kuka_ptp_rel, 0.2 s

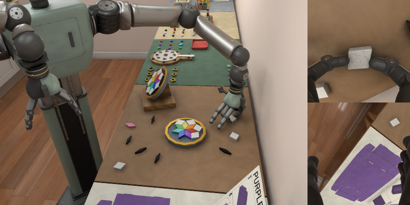R joints 135 29 -110 127 -69 33 97, 398 -103 328, 0 0 -100, 0 100 0, 126, tips 0 -75 145, 23 74 147, 0 74 147, -23 74 147. L joints 68 75 -92 67 -66 7 -5, 437 619 7, 0 -7 -100, -2 100 -7, 27, tips 0 24 130, 23 -102 129, 0 -21 131, -23 -100 132. Torso joints 813. Base. Camera 1191 -153 851, -73 37 -57, 50 86 -8

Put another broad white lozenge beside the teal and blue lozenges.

L: PTP_REL {A1 0.18, A2 0.29, A3 0.12, A4 0.47, A5 -0.26, A6 -0.14, A7 0.13}
L: GRIP(12.3)
L: SET_thumb({thumb_x 0.0, thumb_y -1.4, thumb_z 0.2})
L: SET_index({index_x 0.0, index_y 4.1, index_z 3.1})
L: SET_middle({middle_x 0.0, middle_y 2.1, middle_z -0.7})
L: SET_ring({ring_x 0.0, ring_y 5.9, ring_z 4.8})
